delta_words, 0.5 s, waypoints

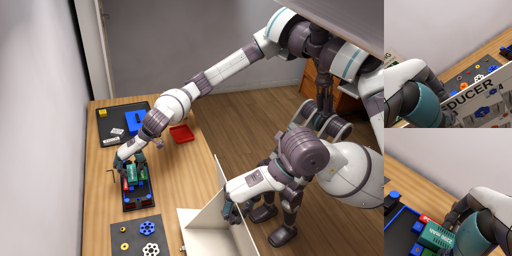R -227 883 852, 0 100 -1, -97 0 -24, 34, tips 22 31 153, 33 85 154, 9 85 154. L 141 647 477, -1 100 0, 97 1 22, 0, tips 21 -47 153, 30 -66 155, 6 -67 154. Base. Camera 943, 2 61 79, 100 -3 0

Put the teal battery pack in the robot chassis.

R down 4 near 1 tipaway 0 close 15t500510498i499495499m500495498 L up 1t500490497i500507497m500503498 B500500500
